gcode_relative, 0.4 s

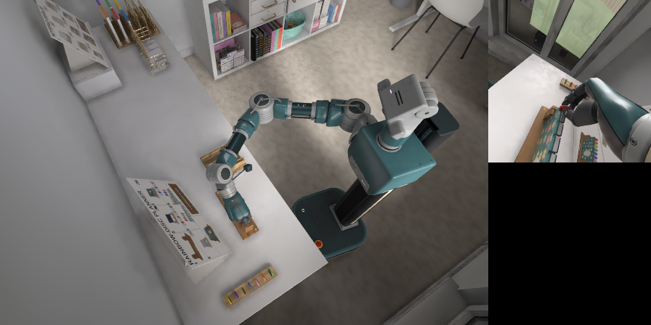R 541 -1 913, -11 10 -99, -15 98 12, 0, tips 15 40 124, 24 54 126, 5 54 125, -10 43 56, -22 42 51. Base. Camera 633 310 1990, -13 -44 -89, -95 32 -1

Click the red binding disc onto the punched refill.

G91 G1 X1.4 Y0.9 Z11.9 A0.0 B0.0 C0.0 S0.5
M100 (thumb) -1.4 -2.0 1.8
M100 (index) 0.4 1.0 1.0
M100 (middle) 0.8 2.0 0.8
